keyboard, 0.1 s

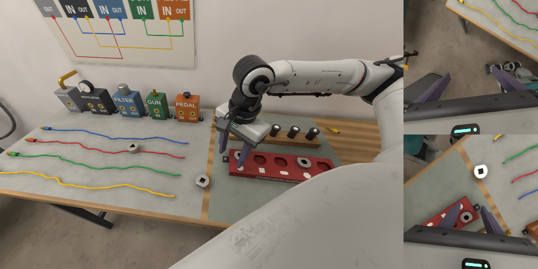R 94 373 260, 0 100 0, -67 0 75, 62. L -557 157 -42, 0 100 0, 88 0 47, 128. Base. Head -28 46. Camera 439, 0 72 69, 100 0 0

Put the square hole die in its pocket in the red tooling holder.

R> a18 s12
